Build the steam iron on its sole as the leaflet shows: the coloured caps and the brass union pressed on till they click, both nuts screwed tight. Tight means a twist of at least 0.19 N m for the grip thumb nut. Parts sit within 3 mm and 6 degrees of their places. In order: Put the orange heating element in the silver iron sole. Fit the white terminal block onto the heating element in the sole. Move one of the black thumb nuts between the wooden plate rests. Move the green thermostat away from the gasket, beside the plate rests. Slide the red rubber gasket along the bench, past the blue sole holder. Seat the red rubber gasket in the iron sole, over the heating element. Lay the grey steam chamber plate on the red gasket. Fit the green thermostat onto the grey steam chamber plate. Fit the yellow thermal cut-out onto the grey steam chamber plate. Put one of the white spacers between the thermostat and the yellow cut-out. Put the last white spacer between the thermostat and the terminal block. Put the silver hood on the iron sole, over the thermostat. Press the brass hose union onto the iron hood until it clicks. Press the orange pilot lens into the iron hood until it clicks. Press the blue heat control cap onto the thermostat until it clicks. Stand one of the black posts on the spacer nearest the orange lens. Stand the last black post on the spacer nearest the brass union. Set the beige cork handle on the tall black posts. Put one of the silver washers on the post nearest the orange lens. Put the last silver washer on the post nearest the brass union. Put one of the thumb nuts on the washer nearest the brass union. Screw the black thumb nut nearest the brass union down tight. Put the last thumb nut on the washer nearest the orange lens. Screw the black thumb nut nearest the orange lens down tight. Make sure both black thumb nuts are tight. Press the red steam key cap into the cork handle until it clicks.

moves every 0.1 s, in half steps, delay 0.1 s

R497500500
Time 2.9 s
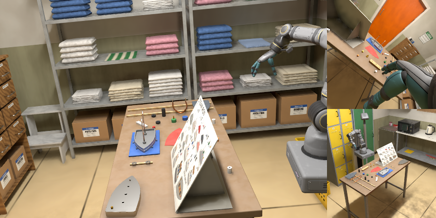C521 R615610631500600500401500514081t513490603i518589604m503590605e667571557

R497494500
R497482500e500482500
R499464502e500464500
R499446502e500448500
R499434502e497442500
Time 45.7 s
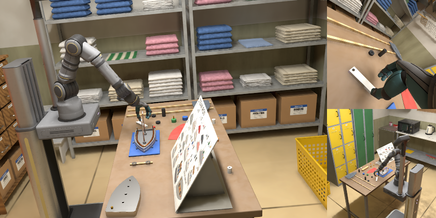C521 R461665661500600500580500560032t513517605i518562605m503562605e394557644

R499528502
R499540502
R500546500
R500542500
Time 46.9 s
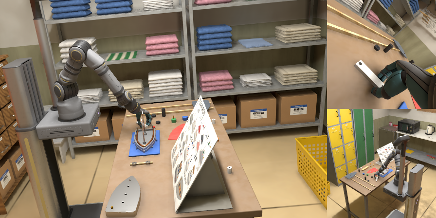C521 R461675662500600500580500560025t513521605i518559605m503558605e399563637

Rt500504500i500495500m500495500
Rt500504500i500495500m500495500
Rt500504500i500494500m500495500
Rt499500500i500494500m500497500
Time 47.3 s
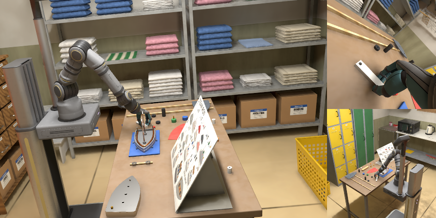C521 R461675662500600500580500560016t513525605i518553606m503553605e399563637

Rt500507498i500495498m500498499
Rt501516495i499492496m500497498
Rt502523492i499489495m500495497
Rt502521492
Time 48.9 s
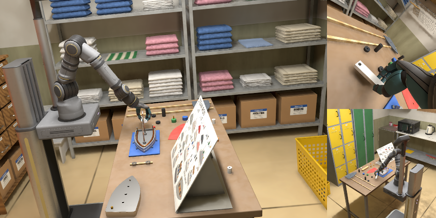C521 R462667660500600500589500545013t513527604i519551605m503552605e393557642

R507478480499550502500
R507480480499550502500
R507480480500550500500
R507478480500552500500
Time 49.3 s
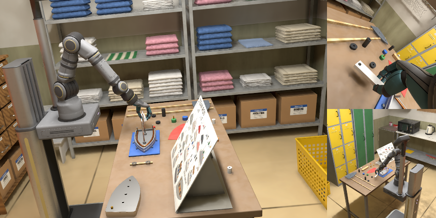C521 R463663656499600500599501515013t513527604i519551605m503552605e390554649

R507478480500552500500
R506478481500552500500
R508478481500552500500
R507478480498552499500
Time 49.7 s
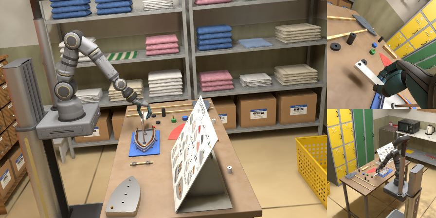C521 R464660653499600500599501487013t513527604i519551605m503552605e389552660

R507478480498552499500
R507478480498552499500
R505480478498552499500e497512566
R504484477498552499500e499514554
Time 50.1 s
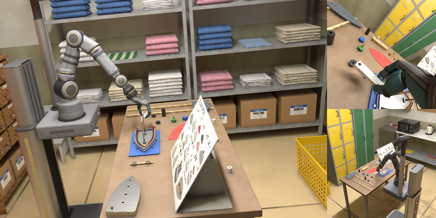C521 R464657650499600501591501459013t513527604i519551605m503552605e388553673

R501486477498552499500e500512540
R498490477498552499500e504510529
R497490476498552499500e506508518
R494492476498552499500e508506509
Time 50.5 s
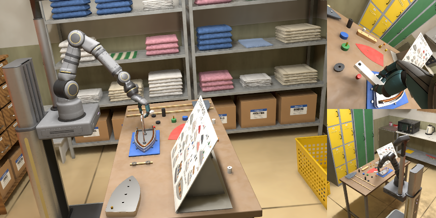C521 R464655647500600501576501435013t513527604i519551605m503552605e387555680

R494494476498550499500e510506501
R491496477500550500500t503520492i498487495e512504495
R490498475499550502500e516504490
R488498474500552500500e517502486
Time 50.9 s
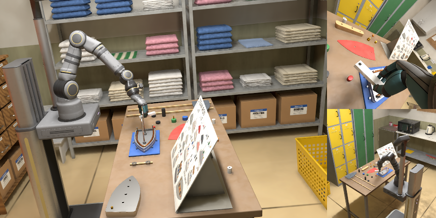C521 R463654643500600500555500417013t513527604i518552605m503552605e389556681

R488498474500552500500e520504486
R488498474500552500500e522506487
R487500476500550500500e522506487
R485502474499550502500e523508485
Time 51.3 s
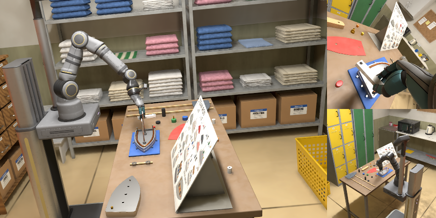C521 R461654639500600500529500404012t514527604i517552605m503552605e392556678

R487504476500546500500e524508487
R490512481500536500500e525510490
R493520486500526500500e525512495
Rt501519493m501494498e518510497
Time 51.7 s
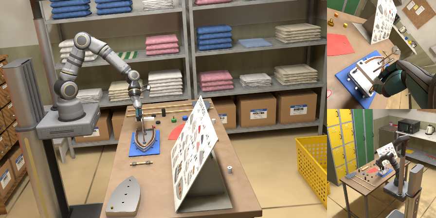C521 R459655636500600500506500400012t514527604i517552605m503552605e395558676

R498510496
hold
hold
hold
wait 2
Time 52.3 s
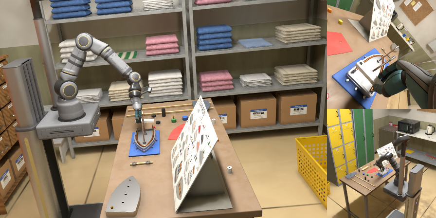C521 R459657635500600500501500400012t514527604i517552605m503552605e398559676

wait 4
R498500499500496494500
R496500499501492490500
R493500496499490489500
R494500498501490490500
R495498496501494493500
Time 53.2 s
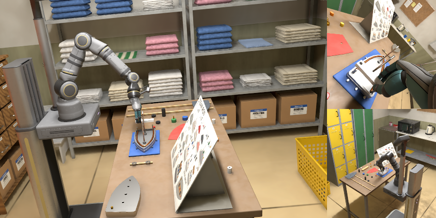C521 R458657635504600500505500400012t513527604i517552605m503552605e396558676

hold
hold
R500500500t500519493
hold
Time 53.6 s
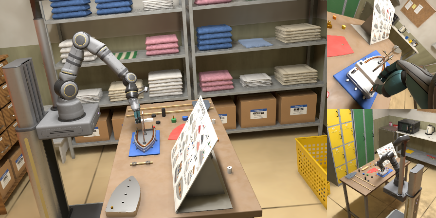C521 R458657635507600500507500400012t513527604i517552605m503552605e394557675

hold
hold
hold
hold
R501512498
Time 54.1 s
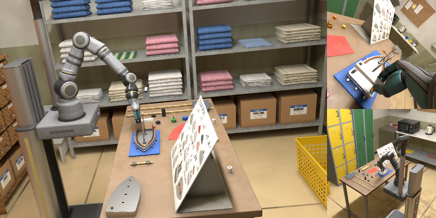C521 R458657635507600500507500400013t512527604i517552605m503552605e394557676

R503524497501502498500
R503530497
R503528497
R501524498500502500500
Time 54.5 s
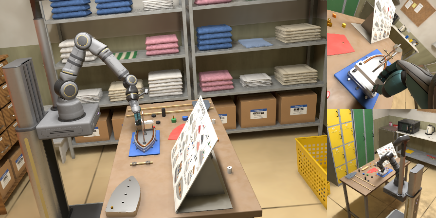C521 R458660635507600501507500400013t512527604i517552605m503552605e396558677

R501520498
hold
R500506497
R498502499
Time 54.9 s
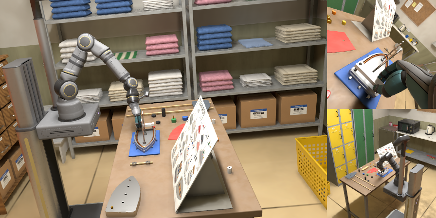C521 R458663635507600500506500400013t512527604i517552605m503552605e399560678

hold
R499500502
R500500503
R502500501
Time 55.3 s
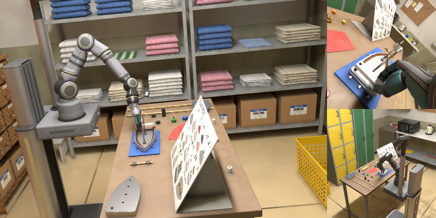C521 R458663635507600500506500400013t512527604i517552605m503552605e399560678

R503500500
R503500497
R504498495
R501500496
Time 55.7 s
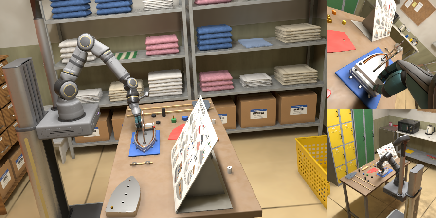C521 R458664635507600500506500400013t512527604i517552605m503552605e399560678

hold
R498504499
R500508500
R500508500
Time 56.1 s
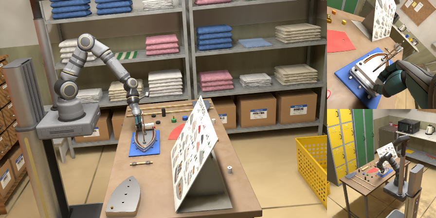C521 R458664635507600500506500400013t512527604i517552605m503552605e399560678

hold
hold
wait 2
R500506500
R500512500
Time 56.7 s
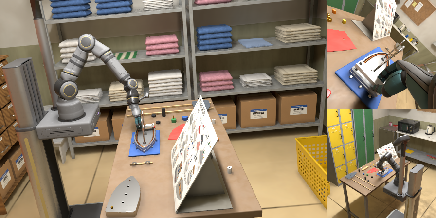C521 R458665635507600500506500400013t512527604i517552605m503552605e400561678

R500516500
R501516498t501514495i500490497m500495498
R501512498t500505499i500497499m500498499
Rt500499500i500501500m500501500
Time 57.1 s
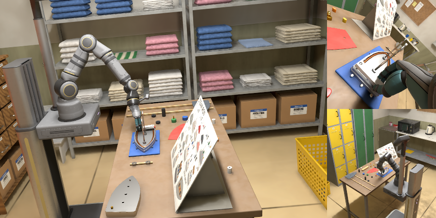C521 R458667635507600500506500400013t513527604i517552605m503552605e401562679

Rt500499500i500501500m500501500
Rt500499500i500502500m500502500
Rt500498500i500502500m500503500
Rt500494500i500505500m500506500
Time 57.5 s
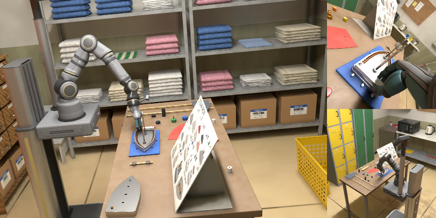C521 R458668635507600500506500400017t513524604i517554605m503554605e402563679

hold
Ri501504500
Rt500499500
hold
hold
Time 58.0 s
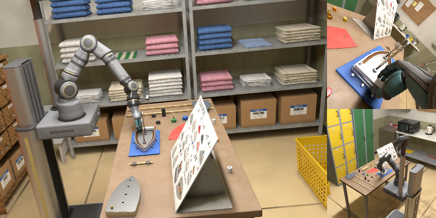C521 R458668635507600500506500400028t512519604i517559605m503559605e402563679

R498482499
R498464499
R498444499
R500436500e457470482
R501442498
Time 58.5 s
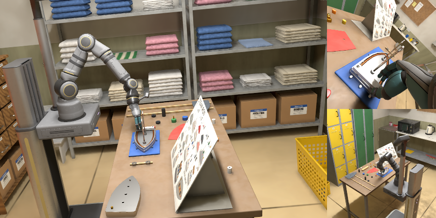C521 R458663635507600500506500400028t512519604i518560605m503560605e399560677

R501454498
R501470498
hold
hold
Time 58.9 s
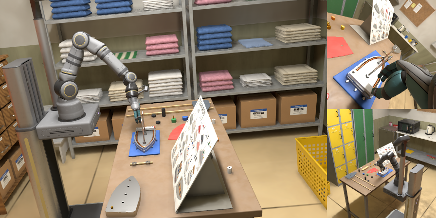C521 R458655635507600501506500400028t512519604i518560605m503560605e394556675

hold
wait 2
Rt500497501i500504501m500502501
Rt500488502i501513502m501509502
Rt500478500i502523500m501520501
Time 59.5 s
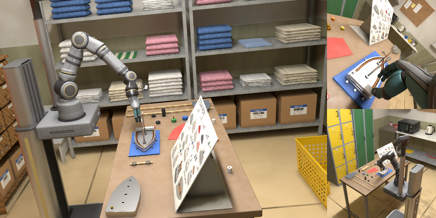C521 R458655635507600500506500400028t512519604i518560605m503560605e393556675

Rt501475498i502523498m502525499
Rm502521498
Rt500490498i501508498
Rt500496499i500503499
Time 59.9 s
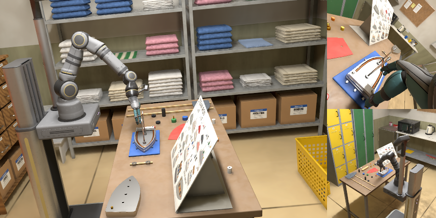C521 R458655635507600500506500400080t513493604i520586605m505585606e393556675

Rm500501500
R499500502500498500500t500503501i500497501m500497500
R490500515500490500500t500509501i500492501m500491500
R480500530499482502500t500512501i500488501m500488500
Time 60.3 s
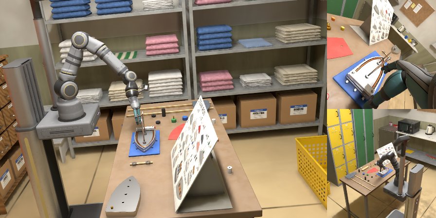C521 R458655635507600500506500400081t513490603i520589605m506589605e393556675

R466500550499470502500t500512500i500489500m500488500
R457500563500462503500t500511500i500490500m500488500
R460502568500456503500t500511500i500489500m500488500
R470504569499454504500t500505500i500499500m500498500
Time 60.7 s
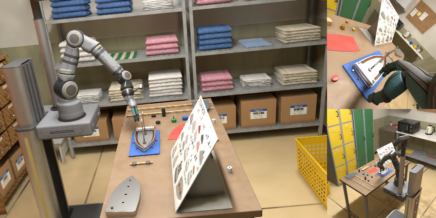C521 R453655642507600501519499402057t513504605i520574606m506574605e387553673

R492506564499454504500t500511499i500496499m500496499
R516510558499454504500t500503500i500497500m500497500
R542512552499454504500t500505500i500496500m500495500
R563516546499452504500t500498500m500499500
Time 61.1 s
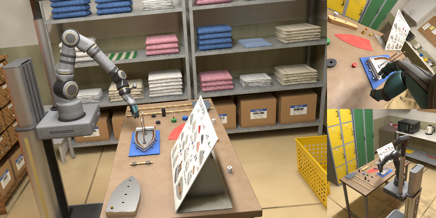C521 R451656653504600501546499411040t513514604i520567605m506567605e382551671

R577518542497452503500
R585518539499452502500
R588518538499454502500
R589518537499454502500e553530524
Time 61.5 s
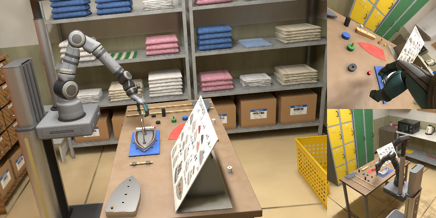C521 R461658660502600501565499424041t513513604i520566606m506566605e388554676

R585518536499454502500e553530519
R579518533499458502500e549530510
R560524525499468502500e543528508
R541528517500478500500e536526510
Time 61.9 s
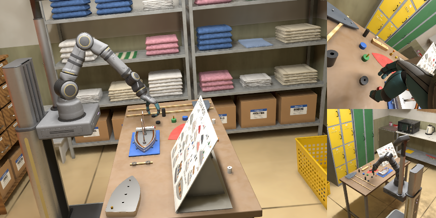C521 R475661666500600500582500443041t513513604i520566606m506566605e396559679

R522524508e523518509
Re512510508
hold
hold
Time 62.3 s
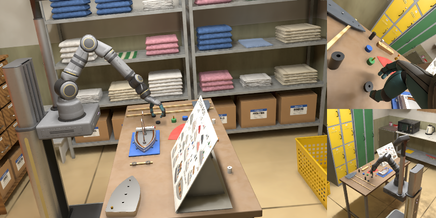C521 R480665668500600500587500451041t513513604i520566606m506566605e401562681

hold
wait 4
R500520500
R500542500
R500556500
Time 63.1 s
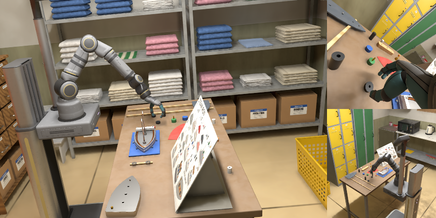C521 R480666668500600500587500451041t513513604i520566606m506566605e401563681

R500554500
R500538500
hold
hold
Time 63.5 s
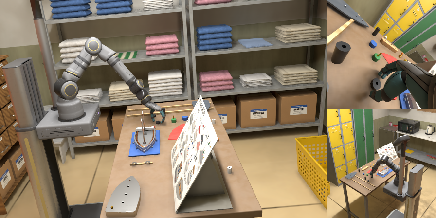C521 R480674668500600500587500451041t513513604i520566606m506566605e405568687

Rt500502500i500497500m500498500
Rt500505500i500495500m500496500
Ri500495500m500496500
Rt500504500i500494500m500496500
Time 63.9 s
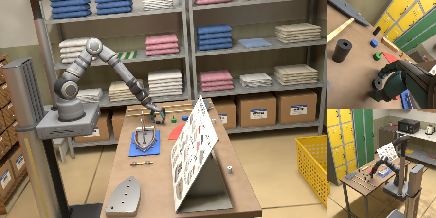C521 R480675668500600500587500451037t513514604i520564606m506565605e405569688

Rt500504500i500494500m500496500
Ri500494500m500496500
Rt500504500i500494500m500496500
Rt500504500i500494500m500496500
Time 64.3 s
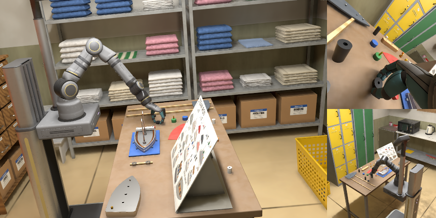C521 R480675668500600500587500451028t513519604i520557606m505560605e405569688

Rt500499500i500498499m500496500
Ri500499499m500496500
Rm500496501
Rm500496500
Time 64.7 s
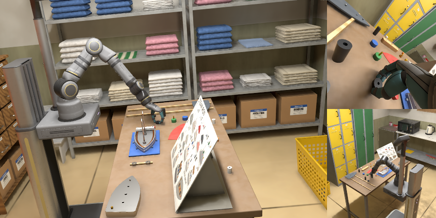C521 R480675668500600500587500451023t513519605i520554605m505555605e405569688

Rm500495500
Rt500504499m500499499
Rt500507499i500498500m500499499
hold
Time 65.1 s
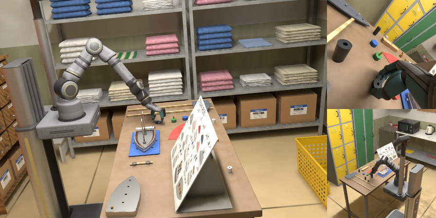C521 R480675668500600500587500451022t513518604i520554605m506552606e405569688

Rt500505499m500498499
Rm500497499
Rt500505499i499497499m500496499
hold
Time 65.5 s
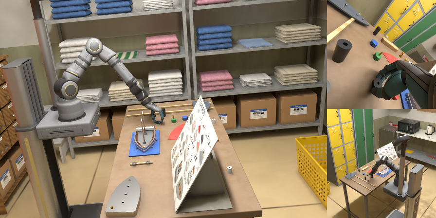C521 R480675668500600500587500451021t513520604i520554605m506553605e405569688

Rt500506499
hold
hold
R497474503
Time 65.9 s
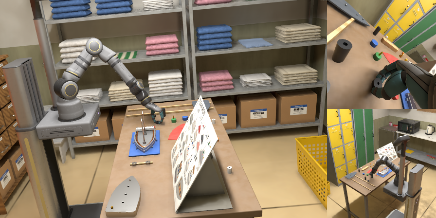C521 R480675668500600500587500451020t513520604i520553605m506552606e405569688

R494450513e473462469
R480446548e459458481
R463458587e451468505
R451476616e449478522
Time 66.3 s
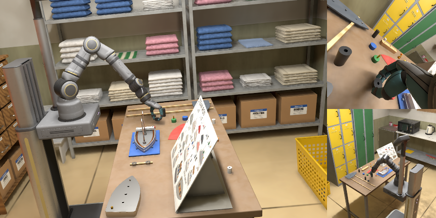C521 R479671670500600500587500451020t513520604i520553605m506552606e402565685

R445484629e453486531
R444488634t501506499e457492532
R443490635e461498533
R442496632e467504532
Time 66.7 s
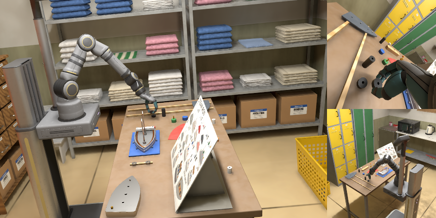C521 R471666690500600500587500451020t513520604i520553605m506552606e394562690

R447504623e476510535
R460528590e491522542
R476552556e504534545
R489556525502500501500e509534539
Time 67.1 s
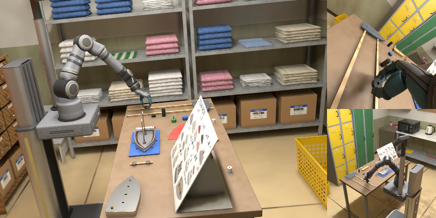C521 R463666708500600500587499451020t513520604i520553605m506552605e390564695

R496546507
R500526500t500502500i500499500m500499500
Rt500499500i500501500m500501500
Rt500499500i500502500m500501500
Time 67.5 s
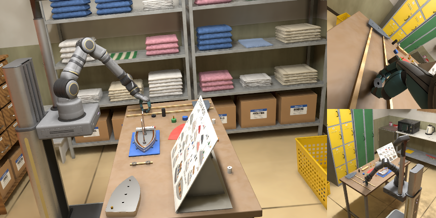C521 R461674713500600500587500451021t513519604i520553605m506553606e391568701

Rt500498500i500502500m500502500
R500500497t500498500i500503500m500503500
Rt500495500i500507500m500507500
Rt500494500i500509500m500510500
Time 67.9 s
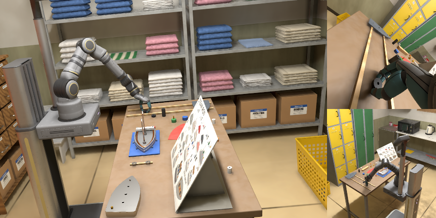C521 R461675713500600500587500451025t513517604i520556605m506555606e391569701

Rt500497500
hold
Rt500501500
hold
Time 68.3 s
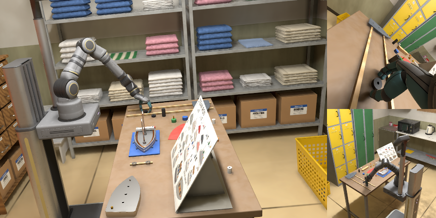C521 R461675713500600500587500451038t513514604i520564605m506565606e391568701

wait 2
R501474498
R503446497t500498500i500502500m499502499
R513416485
R527406468
